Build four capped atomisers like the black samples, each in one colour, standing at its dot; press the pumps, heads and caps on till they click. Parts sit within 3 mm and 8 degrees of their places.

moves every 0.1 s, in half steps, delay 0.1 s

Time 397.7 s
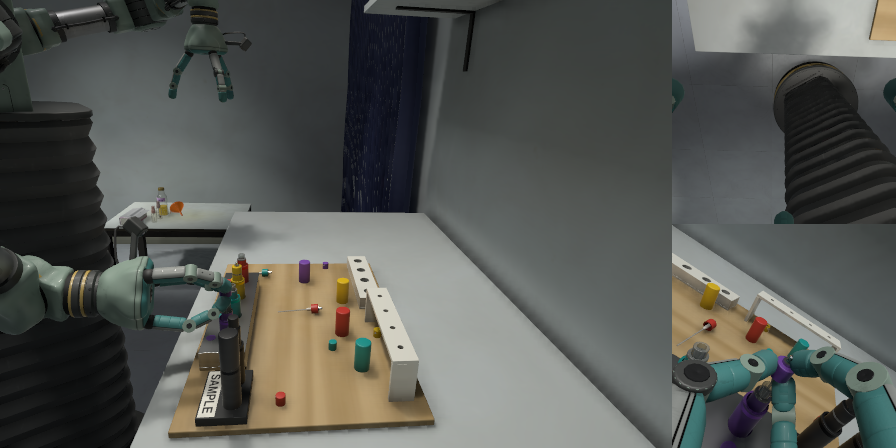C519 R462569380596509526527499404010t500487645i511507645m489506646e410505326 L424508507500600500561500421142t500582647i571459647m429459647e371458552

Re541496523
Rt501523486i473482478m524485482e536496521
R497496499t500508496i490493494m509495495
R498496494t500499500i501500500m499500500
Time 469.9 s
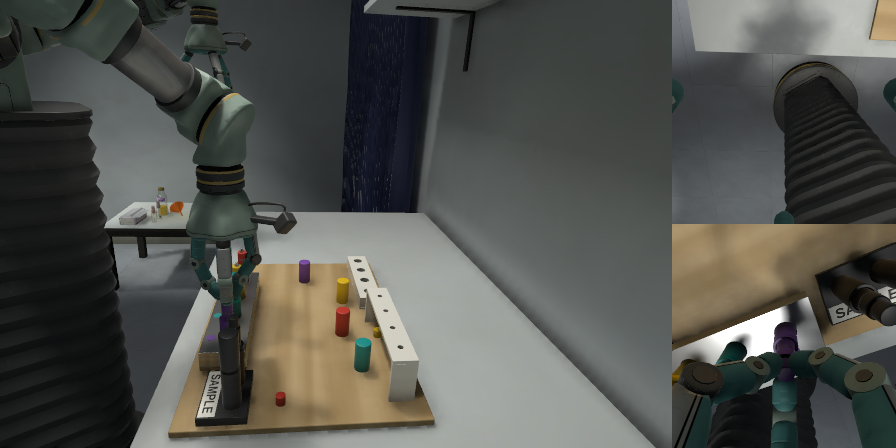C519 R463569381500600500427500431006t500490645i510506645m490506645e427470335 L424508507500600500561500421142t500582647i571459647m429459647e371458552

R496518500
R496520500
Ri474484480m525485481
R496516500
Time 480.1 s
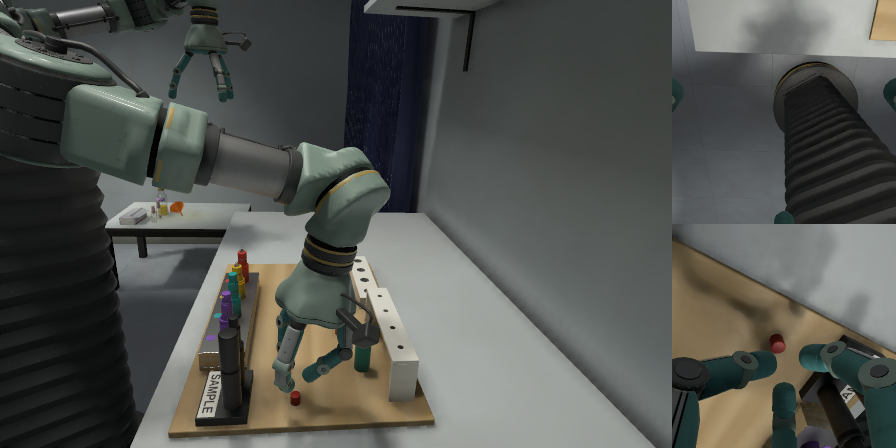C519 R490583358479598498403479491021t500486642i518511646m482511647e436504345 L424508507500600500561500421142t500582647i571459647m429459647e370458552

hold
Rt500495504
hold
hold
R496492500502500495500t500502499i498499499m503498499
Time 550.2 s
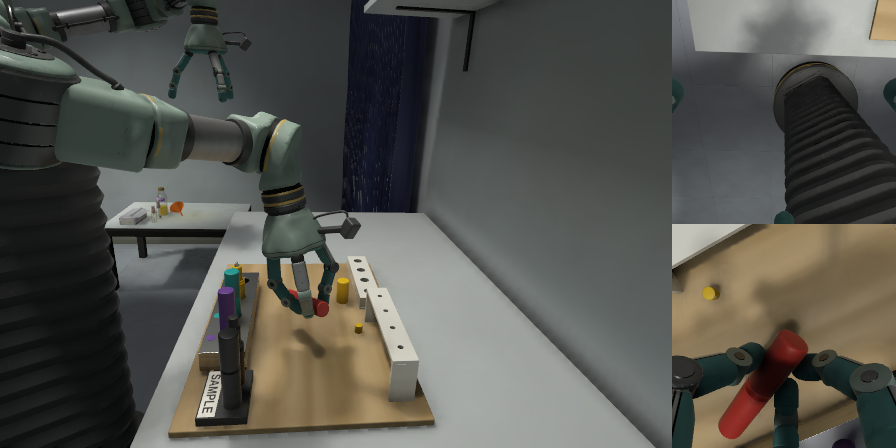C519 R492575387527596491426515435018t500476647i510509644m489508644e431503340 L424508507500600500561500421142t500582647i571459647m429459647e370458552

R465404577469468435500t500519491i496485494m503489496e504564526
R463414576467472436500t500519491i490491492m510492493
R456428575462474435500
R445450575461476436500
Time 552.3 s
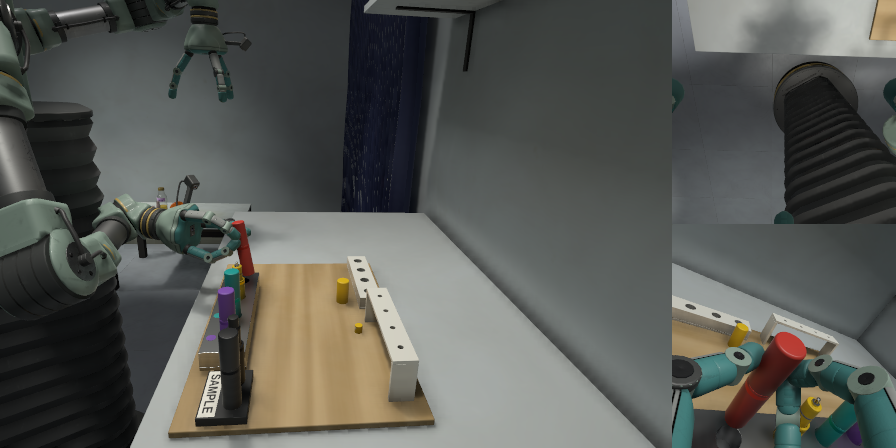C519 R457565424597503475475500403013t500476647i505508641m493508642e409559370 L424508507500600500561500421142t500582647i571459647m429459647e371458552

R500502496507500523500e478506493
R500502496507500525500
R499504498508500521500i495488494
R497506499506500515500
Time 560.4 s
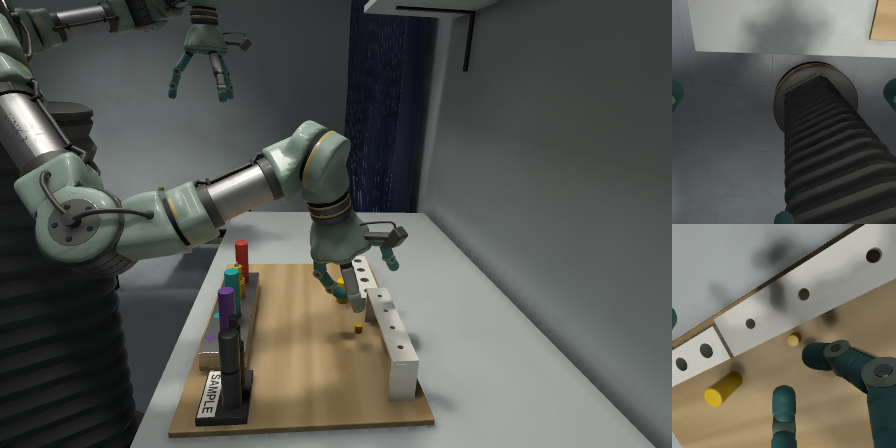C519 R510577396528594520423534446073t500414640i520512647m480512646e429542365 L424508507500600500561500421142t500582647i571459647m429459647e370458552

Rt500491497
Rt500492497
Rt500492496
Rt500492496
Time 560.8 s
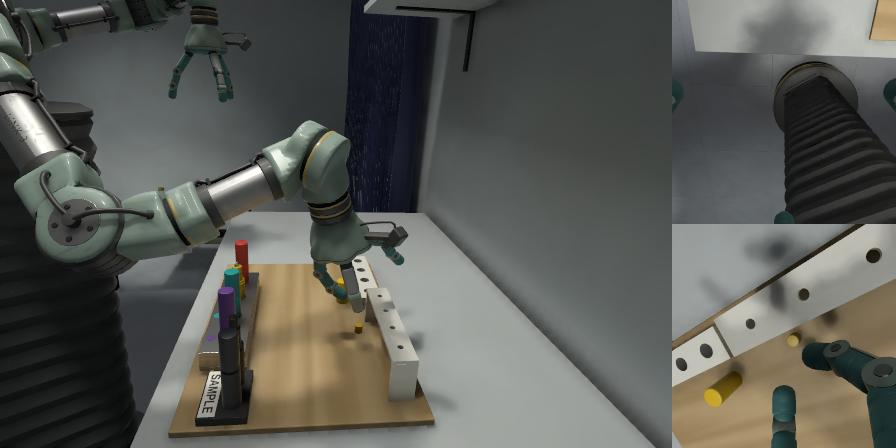C519 R510577396527594520423534446080t500402636i520512647m480512646e429542365 L424508507500600500561500421142t500582647i571459647m429459647e370458552

Rt500493496
Rt500493496
Rt500493496
R496500501t500494495
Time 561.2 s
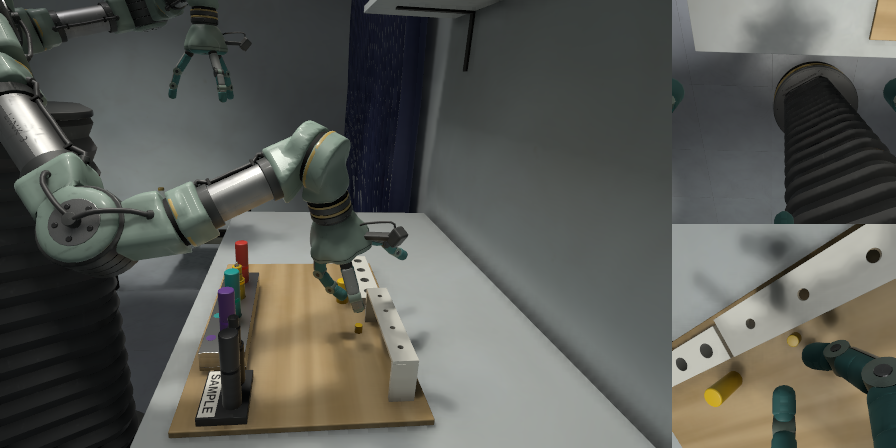C519 R510577396528594520423534446087t500393631i520512647m480512646e429542365 L424508507500600500561500421142t500582647i571459647m429459647e370458552

R496504501t500492493
R496514501t500493493
R498524501
R498536501t500499499
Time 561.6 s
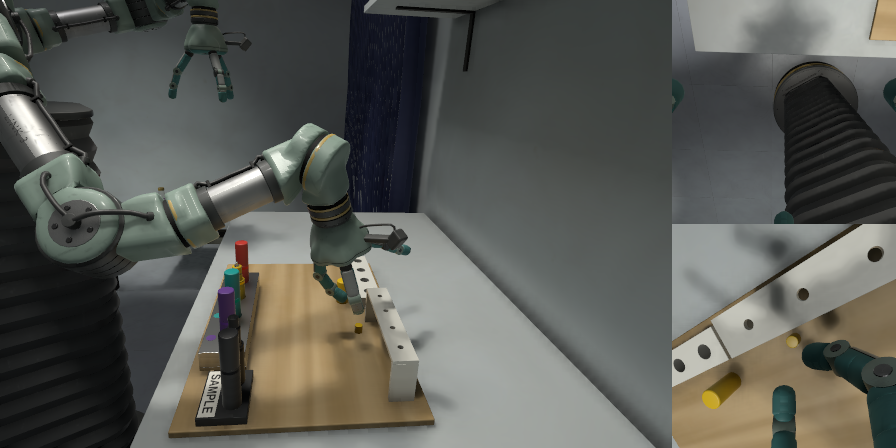C519 R510578396528594520423534446093t500383623i520512647m480512646e428543366 L424508507500600500561500421142t500582647i571459647m429459647e370458552

R498544501t500500499
R499550503e493522526
R501552504497500499500t500499499
R507540508
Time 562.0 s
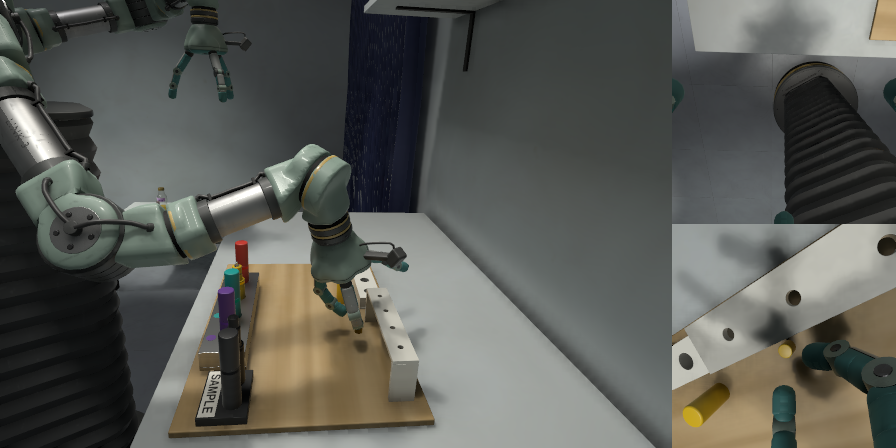C519 R510585397527594520423534446090t500388627i520512647m480512646e427545367 L424508507500600500561500421142t500582647i571459647m429459647e370458552

R514526514
R516510513
R513504512
hold
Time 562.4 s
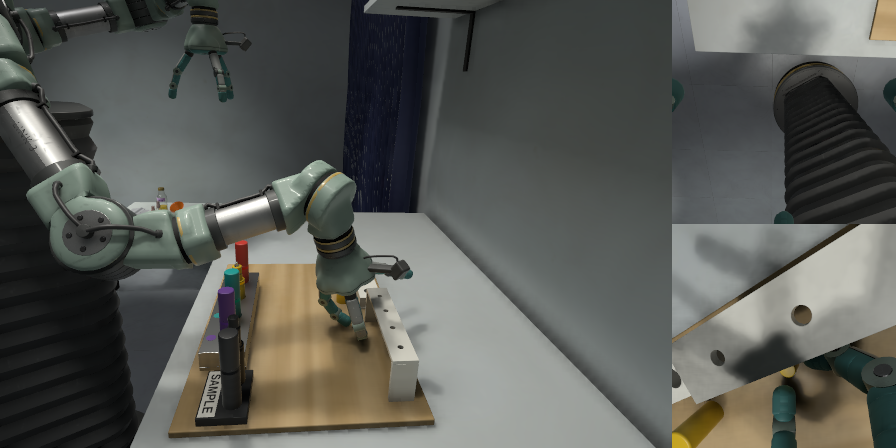C519 R513590398528594519423534446093t500382622i520512647m480512646e428547371 L424508507500600500561500421142t500582647i571459647m429459647e371458552

hold
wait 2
Rt500507507i492495500m508495500
Rt500500501
Rm507496500
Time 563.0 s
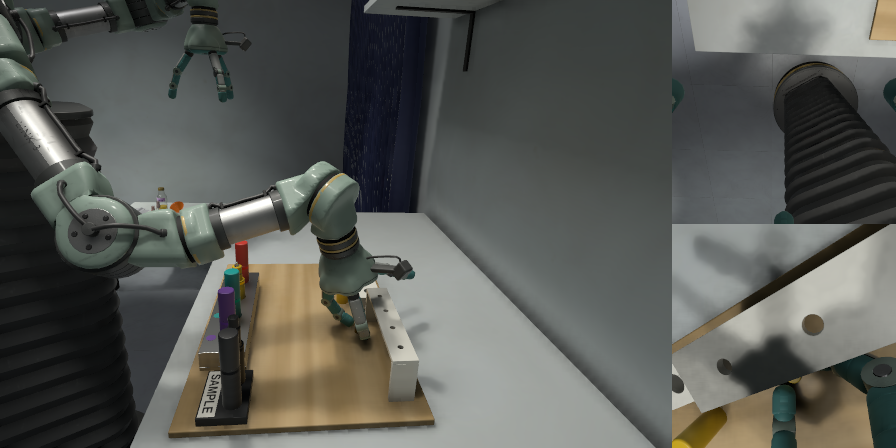C519 R513590399528594519423534446091t500384623i519511647m481511647e429546372 L424508507500600500561500421142t500582647i571459647m429459647e371458552

hold
Rt500500499i497499500m503499500
Ri496499499m504498499
Rt500499499i495498499m505498499
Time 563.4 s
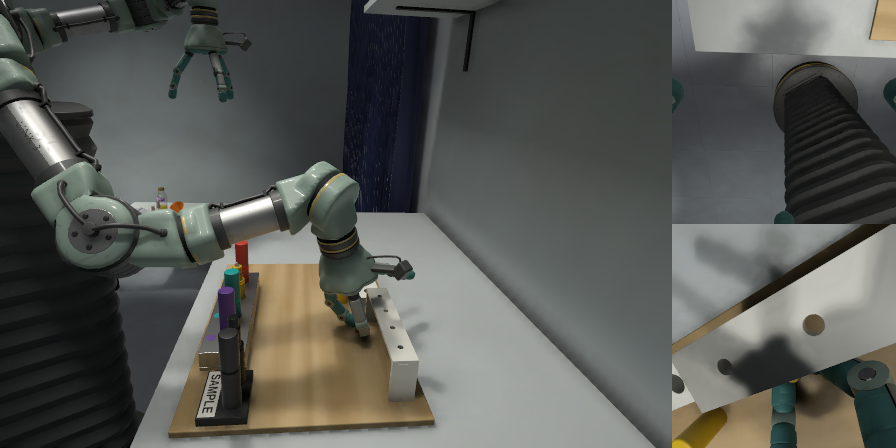C519 R513590399528594519423534446082t500384623i513507647m487507647e429546372 L424508507500600500561500421142t500582647i571459647m429459647e371458552

Ri494498498m506498498
Ri493498497m507499497
Ri492499497
hold
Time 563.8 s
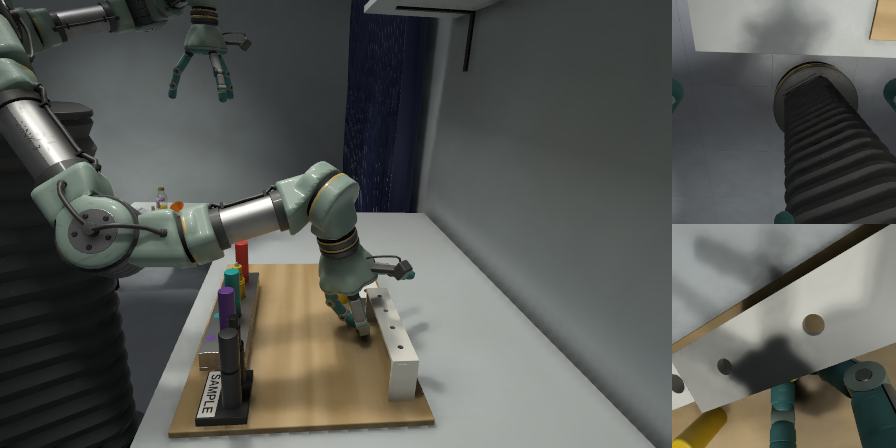C519 R513590399528594519423534446081t500383622i513506647m488506647e429546372 L424508507500600500561500421142t500582647i571459647m429459647e371458552

hold
R494494500
R490492502
R481492505
R469492508
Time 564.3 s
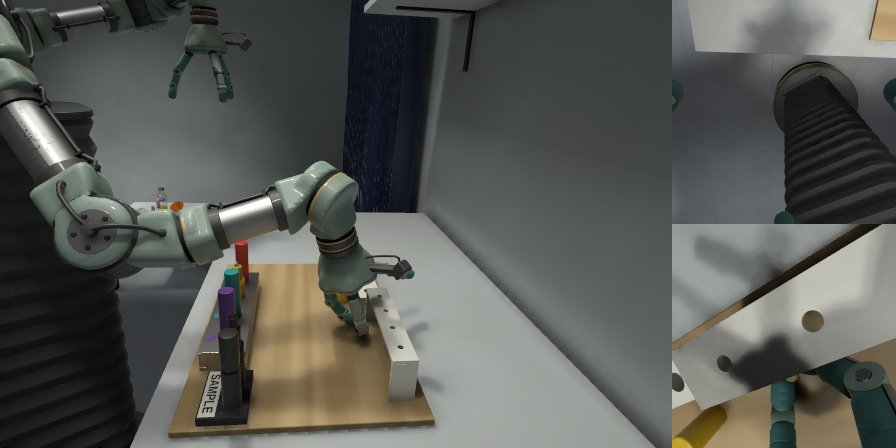C519 R513590399528594519423534446081t500383622i512506647m488506647e428546372 L424508507500600500561500421142t500582647i571459647m429459647e371458552

R456494513
R444496515e468522489
R444496517e469522491
R450496515e472520494
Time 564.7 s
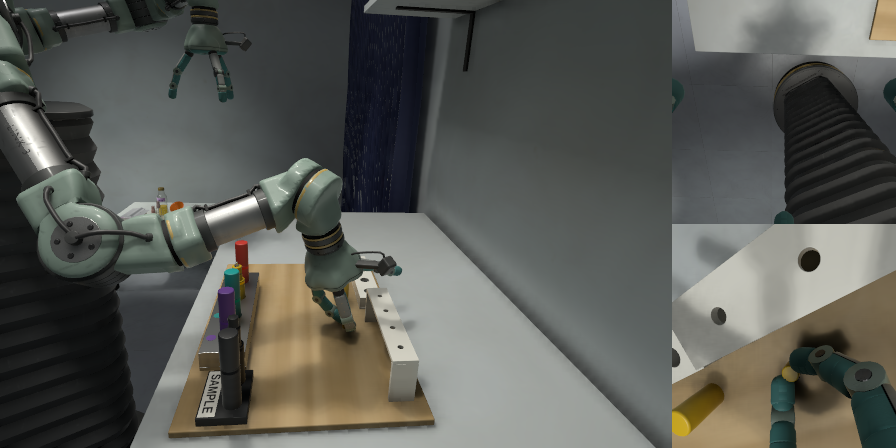C519 R507590401528594519423534446081t500383622i512506647m488506647e425548370 L424508507500600500561500421142t500582647i571459647m429459647e371458552

R463498510
R473500508
hold
hold
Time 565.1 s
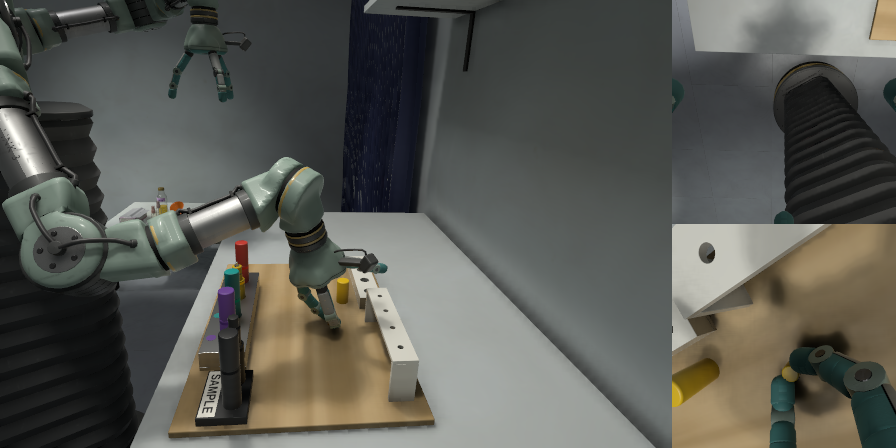C519 R501590403528594519423534446081t500383622i512506647m488506647e420551369 L424508507500600500561500421142t500582647i571459647m429459647e371458552

hold
hold
Rt500520517i508504500m492504500
Rt500532523i508505499m492505499
Ri508505499m492505499
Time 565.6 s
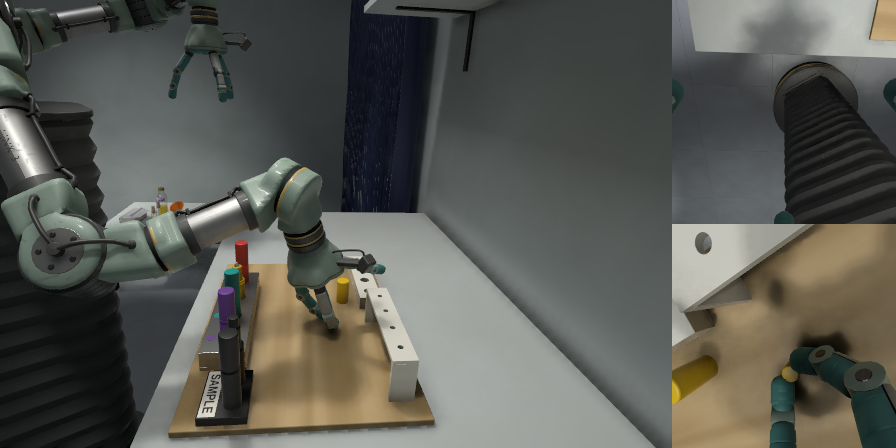C519 R501590403528594519423534446079t500387626i513507647m487507647e420552368 L424508507500600500561500421142t500582647i571459647m429459647e371458552

Rt500533514i506504500m494504500
Rt500534510i502501501m498501501
Rt500535507m501500501
Rt500535502i499500500
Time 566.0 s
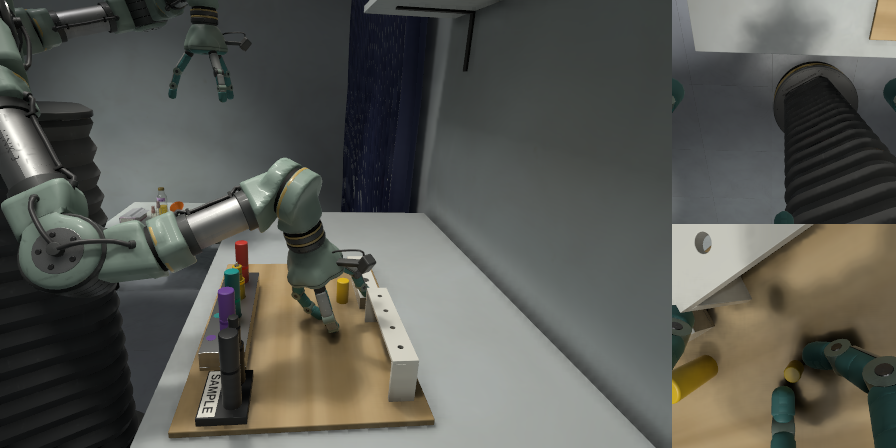C519 R501590403528594519423534446063t500430650i521512647m478512646e420552368 L424508507500600500561500421142t500582647i571459647m429459647e371458552

Rt500528498
Rt500521496
Rt500515494
hold
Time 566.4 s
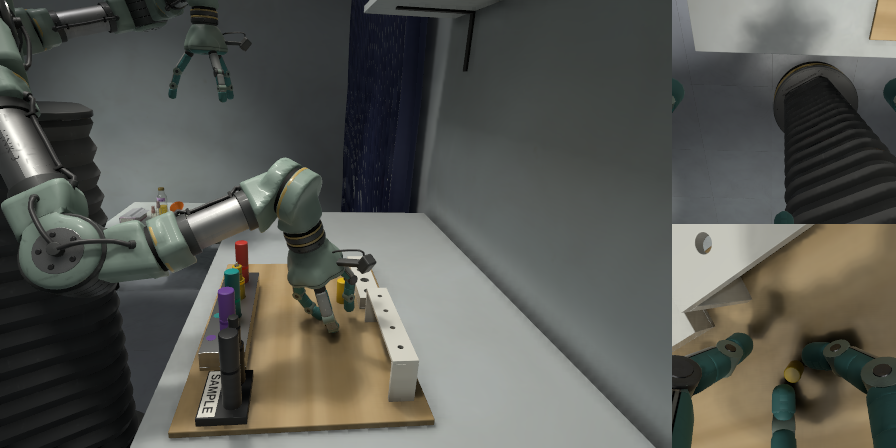C519 R501590403528594519423534446036t500468651i520512647m480511647e420552368 L424508507500600500561500421142t500582647i571459647m429459647e371458552

hold
hold
hold
R496492500t500502499i497498499m504498498
R496486500502498499500t500506498i493496497m508496496
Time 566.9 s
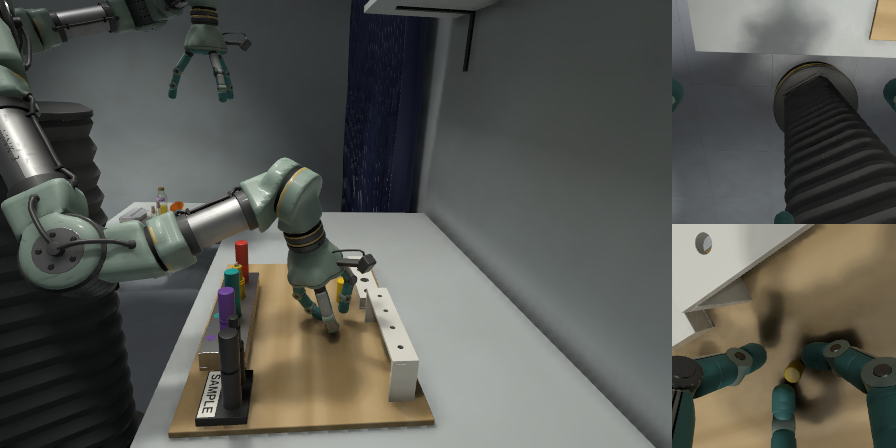C519 R501590403528594519423534446030t500477646i520512647m480511647e420552368 L424508507500600500561500421142t500582647i571459647m429459647e371458552

R496476500501498502500t500502500i497498499m503498499
R496468500498498505500t500504499i495497498m505497498
R496466501489496515500t500497501i503502502m496502502
R496470501478492526500
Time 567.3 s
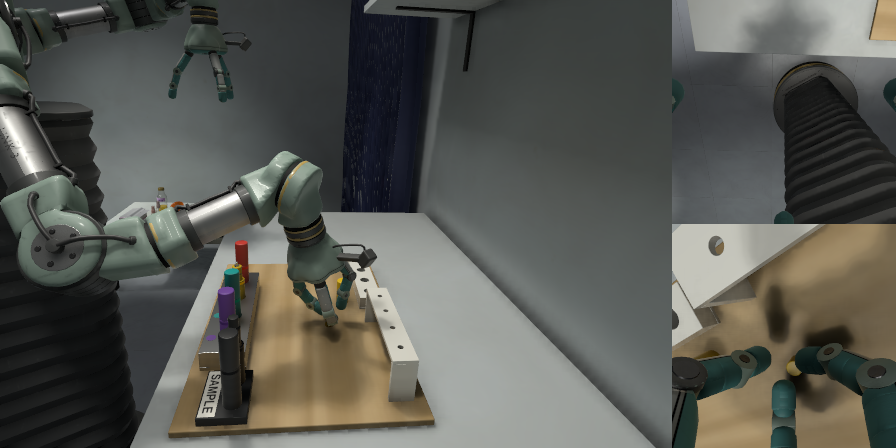C519 R501587403526595519423533445018t500481645i515509645m486508645e421550367 L424508507500600500561500421142t500582647i571459647m429459647e371458552

R496476501472490534500t500497501
R497482499469490537500e579444538
R497484497474492533500e567454541
R497488497480494525500
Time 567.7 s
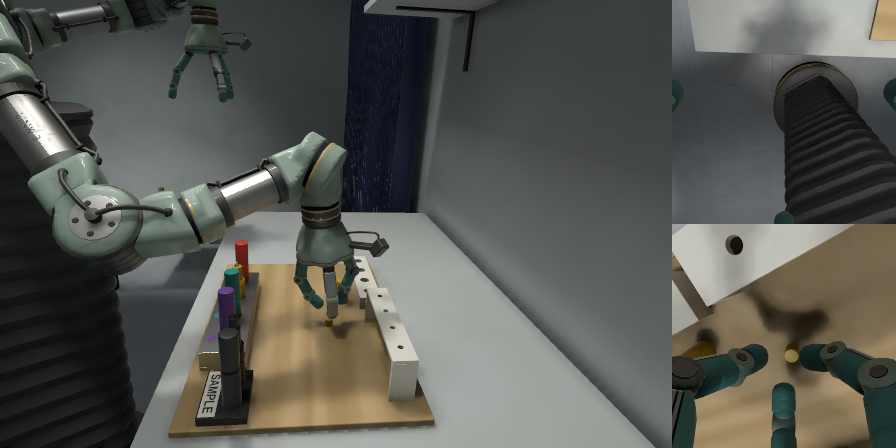C519 R500585403509599507422511438026t500478646i518511647m482510646e431543369 L424508507500600500561500421142t500582647i571459647m429459647e371458552

hold
hold
R496494500499500503500
hold
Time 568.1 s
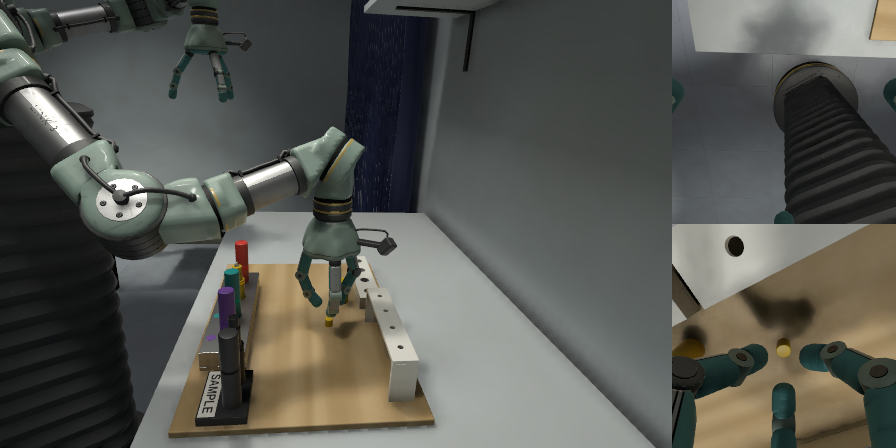C519 R500584402500600500423500436026t500478646i518511647m482510646e436539372 L424508507500600500561500421142t500582647i571459647m429459647e371458552

hold
hold
R496504501
R496512501
R496526501
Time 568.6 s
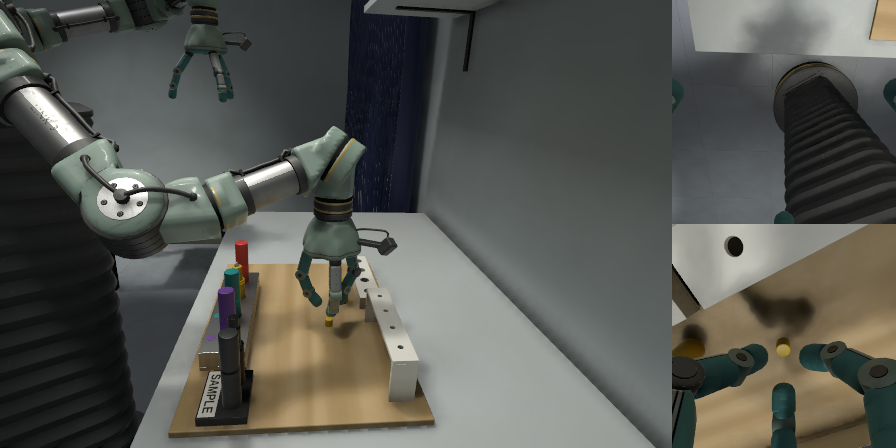C519 R500584402500600500423500436026t500478646i518511647m482510646e437538373 L424508507500600500561500421142t500582647i571459647m429459647e371458552

R496536501
R496538501
R496532500
R496518501
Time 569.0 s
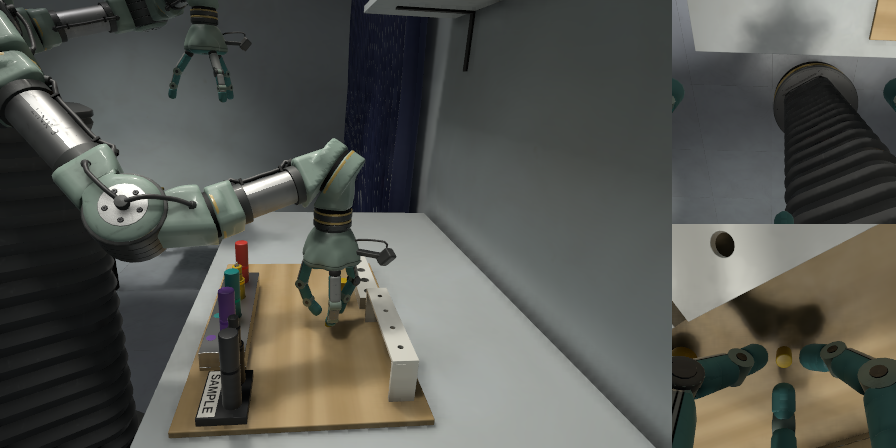C519 R500589402500600500423500437026t500478646i518511647m482510646e435541374 L424508507500600500561500421142t500582647i571459647m429459647e371458552

hold
hold
hold
Rt500504500i496498500m503498500
Ri496497500m504498500
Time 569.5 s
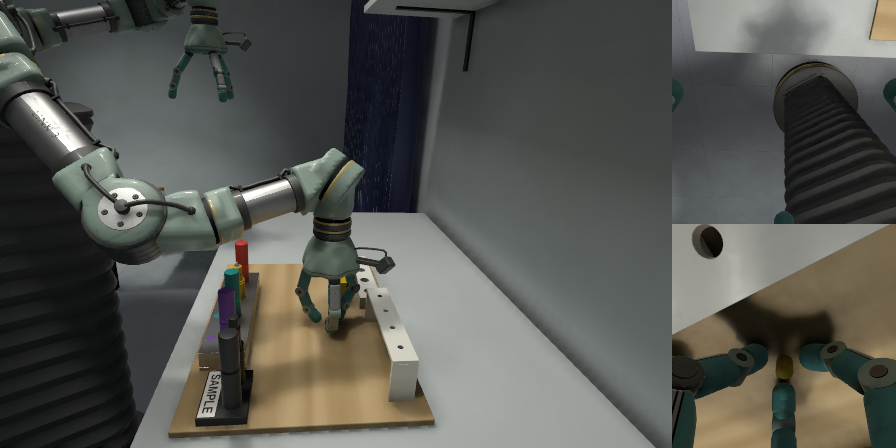C519 R500592402500600500423500436026t500478646i518511647m482510646e435542375 L424508507500600500561500421142t500582647i571459647m429459647e371458552

Rt500504500i495497500m504498500
Rt500504500i495497499m504498500
Rt500504500i495497499m504498500
Rt500504500i495497500m504498500
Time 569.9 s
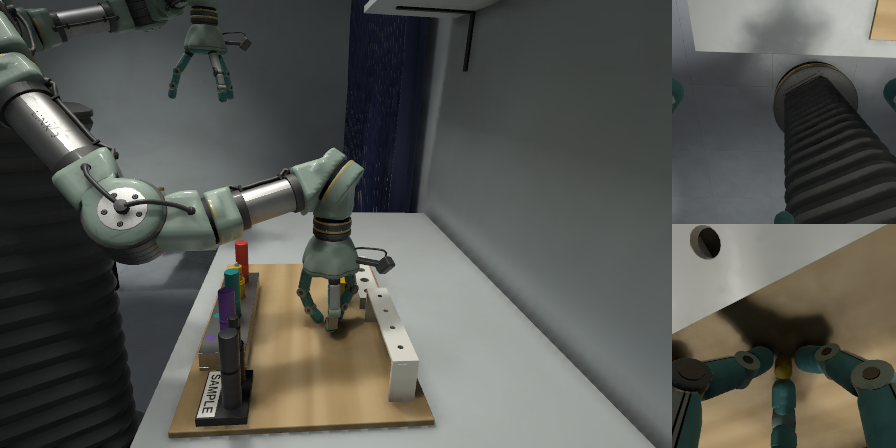C519 R500591402500600500423500436017t500483646i514508647m486508646e435542375 L424508507500600500561500421142t500582647i571459647m429459647e371458552

Rt500504500i496498500m504498500
Rt500505500i496497500m504497500
Rt500502499i497498498m503498498
Rt500506496i491495494m508495494
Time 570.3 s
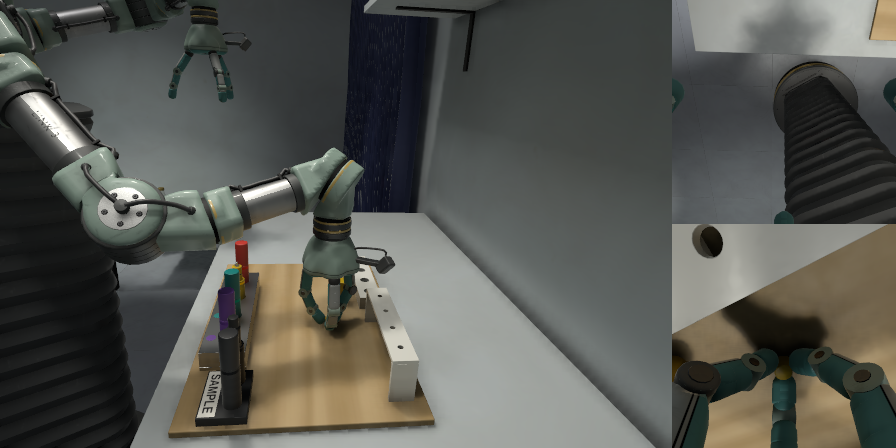C519 R500591402500600500423500436010t500487647i511507647m489507647e435542375 L424508507500600500561500421142t500582647i571459647m429459647e371458552

Rt500510494i486492491m514492491
Rt500512494i485491491m514492491
R496494500
R492482501
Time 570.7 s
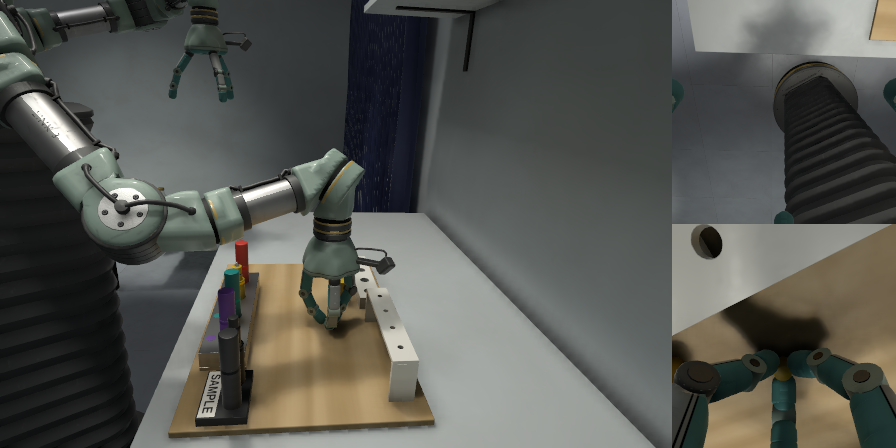C519 R500592402500600500423500436007t500488646i509506646m490506646e435542375 L424508507500600500561500421142t500582647i571459647m429459647e371458552

R485466501500498500500
R462442506500490500500
R435424514500480500500
R406416519500472500500
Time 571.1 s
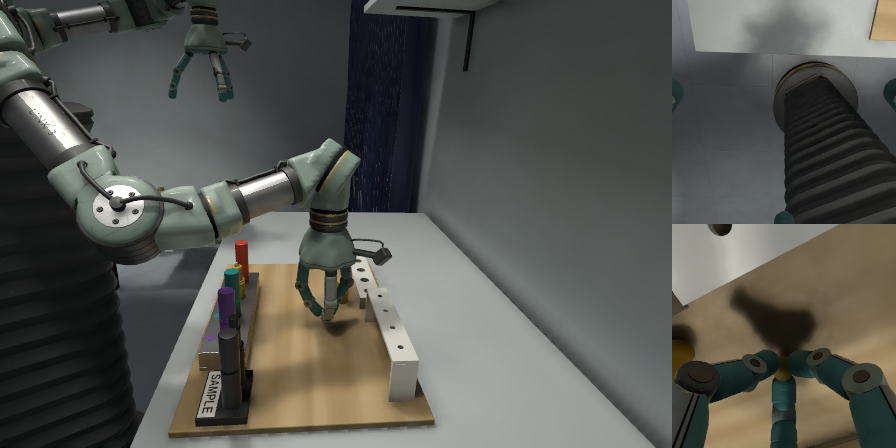C519 R497587403500600500424500435007t500488646i509506646m490506646e435541373 L424508507500600500561500421142t500582647i571459647m429459647e371458552

R388414521500466500500
R376418524500464500500e486446420
R371422526501462502500e491440426
R371426526501462502500e495438436
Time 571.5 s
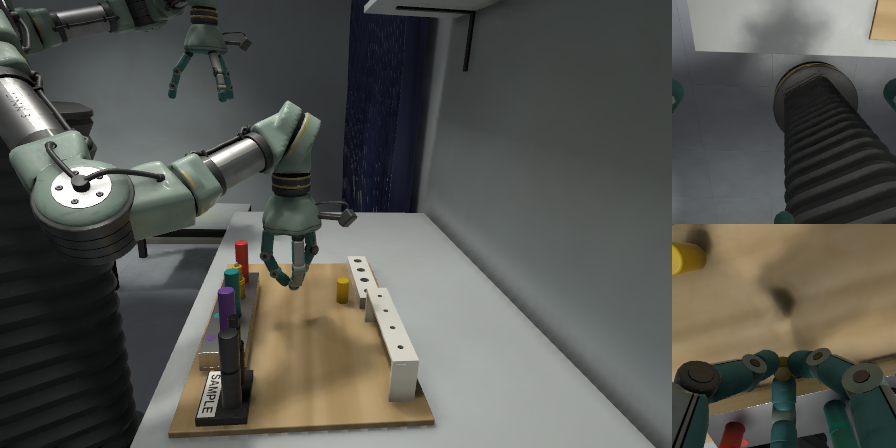C519 R482574406501600500436501423007t500488646i509506646m490506646e432534360 L424508507500600500561500421142t500582647i571459647m429459647e371458552

R377430526501464502500e502436448
R396440520499470503500e507444463
R422454515499478503500
R450470509
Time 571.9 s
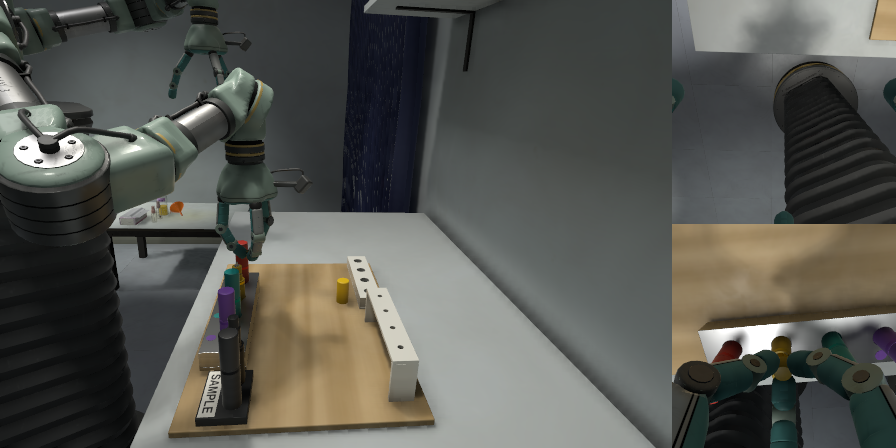C519 R464564410501600500451501413007t500488646i509506646m490506646e431524350 L424508507500600500561500421142t500582647i571459647m429459647e371458552

R474484504501494502500
hold
hold
hold
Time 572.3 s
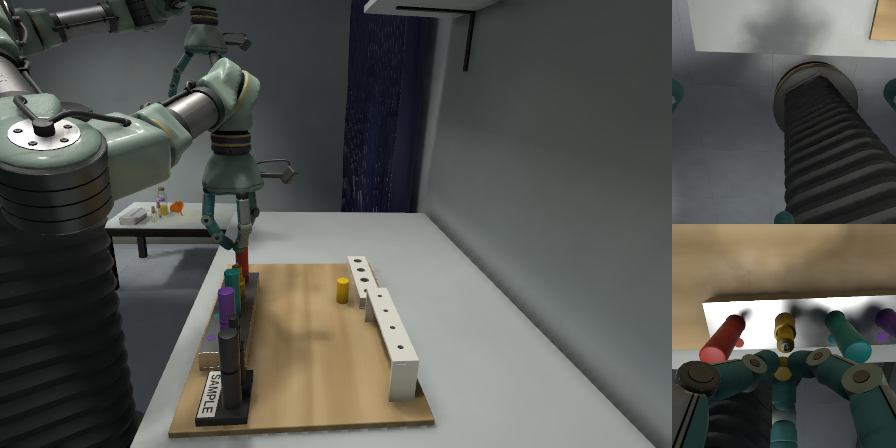C519 R460562411500600500455500411007t500488646i509506646m490506646e432521349 L424508507500600500561500421142t500582647i571459647m429459647e371458552

hold
R497500499501500502500t500511494i487491491
R497506499
R497510499
R497514499
R497514499
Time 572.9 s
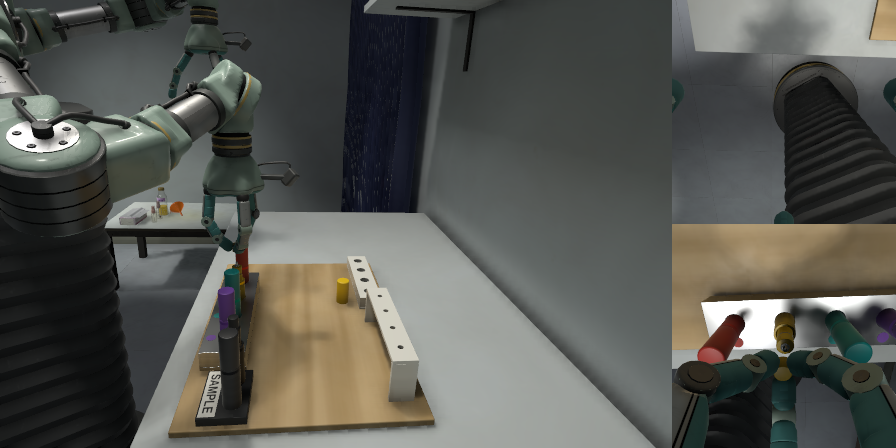C519 R460563410499600501455500411007t500488646i509506646m490506646e431522349 L424508507500600500561500421142t500582647i571459647m429459647e371458552

R497514497498500501500
R497514497
R497512499
R497512499
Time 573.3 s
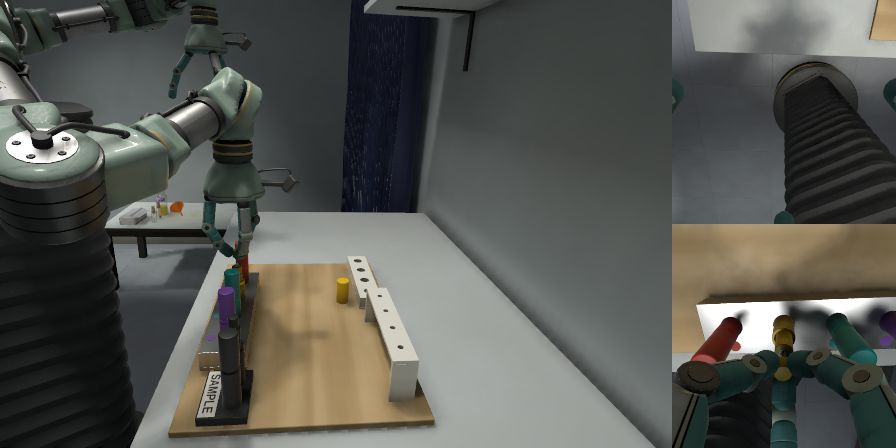C519 R460566410499600500455500411007t500488646i510506646m490506646e430524349 L424508507500600500561500421142t500582647i571459647m429459647e371458552

R498512501
R497512499
R497510499
R496508500
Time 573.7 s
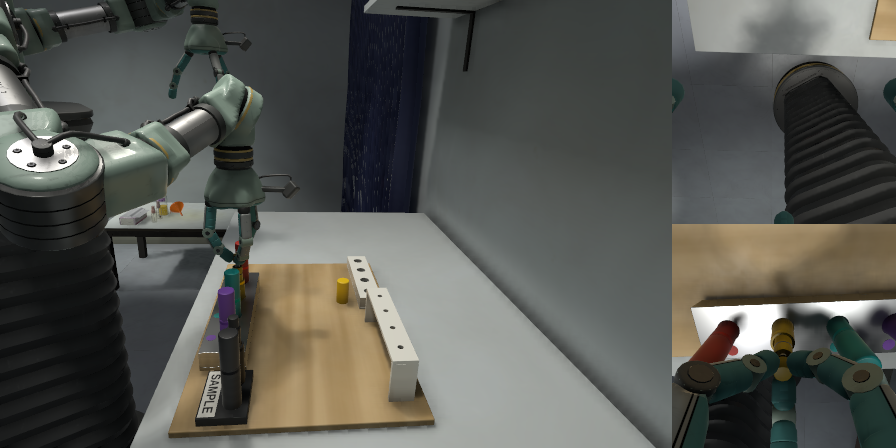C519 R460568410499600500455499411007t500488646i509506646m490506646e430525349 L424508507500600500561500421142t500582647i571459647m429459647e371458552

hold
hold
hold
R497506499t500515491i483488488m517490489
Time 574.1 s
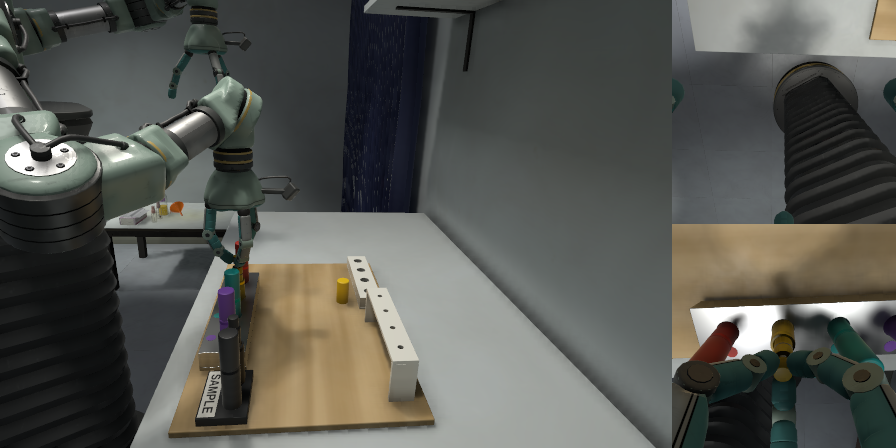C519 R460568410499600500455500411007t500488646i510505646m490506645e429526349 L424508507500600500561500421142t500582647i571459647m429459647e371458552

R497508499t500522487i475484481m525486482
R496512500t500522486i475484480m525485481
R496516500
R496518500
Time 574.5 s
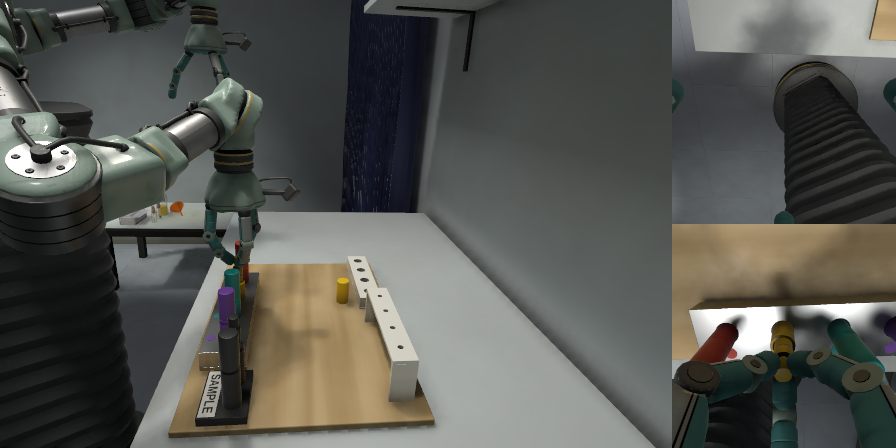C519 R460569410499600500455500411006t500488645i509505645m491506645e429527350 L424508507500600500561500421142t500582647i571459647m429459647e371458552

R496520500
R496518500
hold
Rt500520488i474485480m525485480
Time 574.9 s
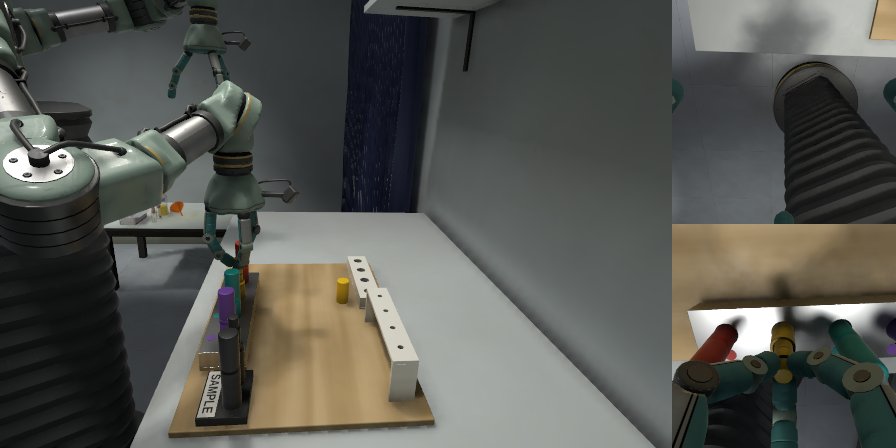C519 R460570410500600500455500411006t500489645i509505645m491506645e428528350 L424508507500600500561500421142t500582647i571459647m429459647e371458552

R497512499
R497508499
R497502499e498510507
R496498500e500506506
R496496500e500506504
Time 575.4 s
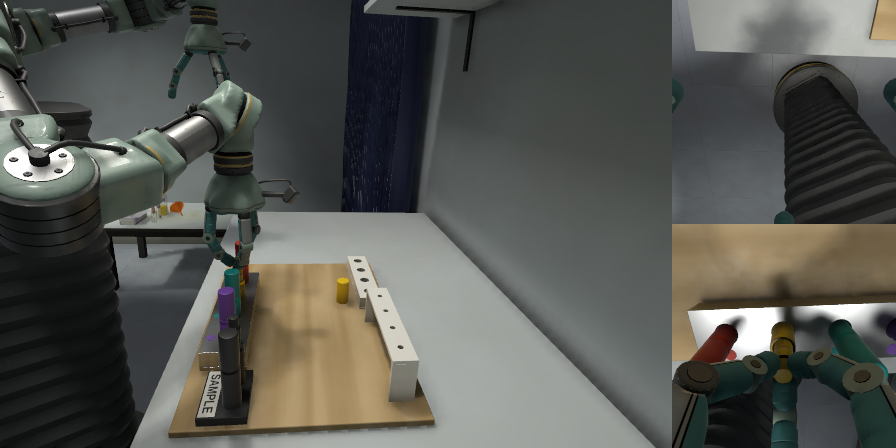C519 R460570410499600500455500411006t500489645i509506645m491506645e429527350 L424508507500600500561500421142t500582647i571459647m429459647e371458552

Re501502504
hold
hold
Rt500517490i478487484m521487485
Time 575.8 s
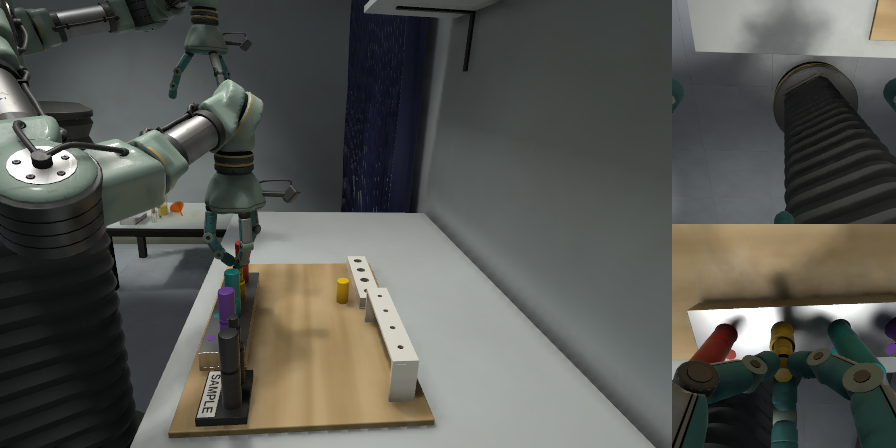C519 R460569410499600500455499411006t500488645i509506645m491506645e428528350 L424508507500600500561500421142t500582647i571459647m429459647e371458552

R496496501t500507497i491495495m509495495
Rt500499500i501500500m499500500
Rt500498500i502501500m499501500
Rt500497500i502501500m498501500
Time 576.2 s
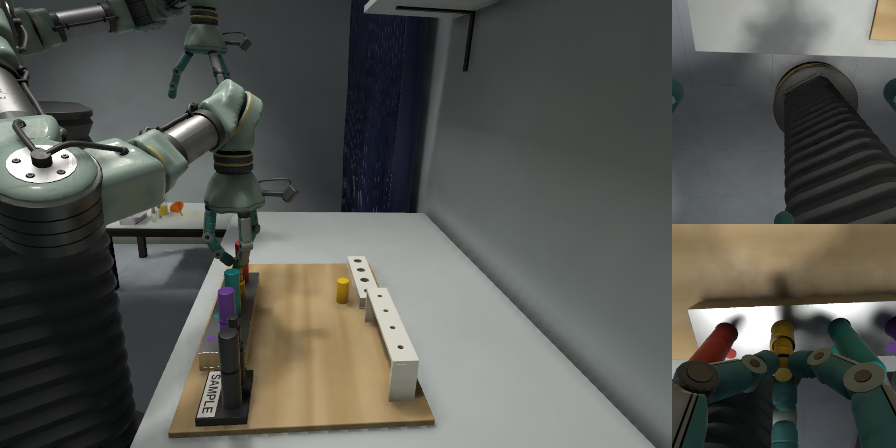C519 R460569410499600500455499411008t500487646i510506646m490507646e429527350 L424508507500600500561500421142t500582647i571459647m429459647e371458552

R497496499t500496500i503502500m497502500
R497492499t500489500i510506500m490505500
R496488500t500491501
R496476500i507504501m493504501
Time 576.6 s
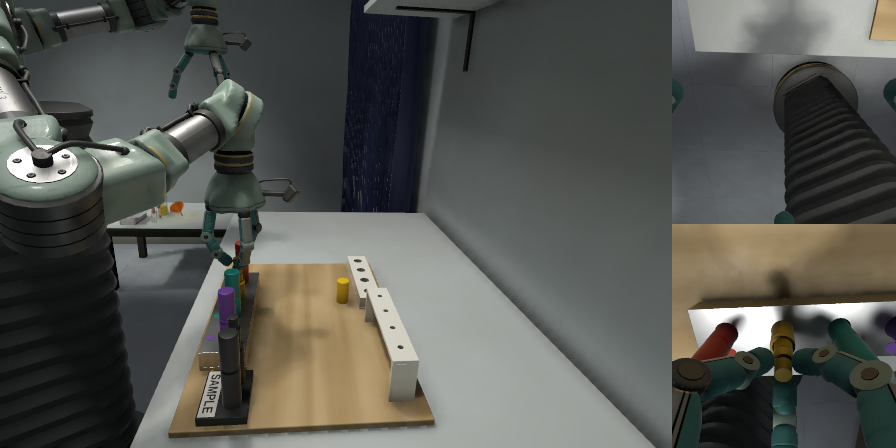C519 R460569410499600500455499411019t500481646i514509646m486509646e429527350 L424508507500600500561500421142t500582647i571459647m429459647e371458552

R501466502m496502501
R519454505t500499500i502501501
R544454513
R574474521
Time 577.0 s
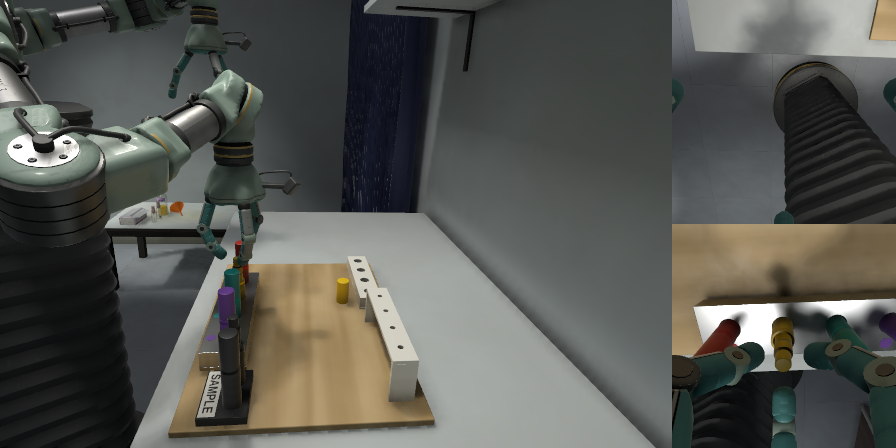C519 R461565410499600500455499411033t500475647i521513647m479512646e431523349 L424508507500600500561500421142t500582647i571459647m429459647e371458552

R599502529e545516566
R613528532e539540586
R618542534e535552598
R618548534501498497500e536548604
